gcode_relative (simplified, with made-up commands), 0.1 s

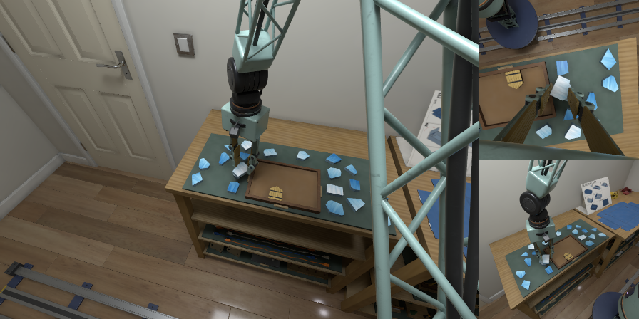R 567 346 89, 0 1 -100, 32 95 1, 48. Camera 57 230 674, 66 17 -73, 25 -97 0

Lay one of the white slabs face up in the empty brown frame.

G91 G1 X3.8 Y-13.7 Z0.0 A0.0 B0.0 C7.4 S42.4
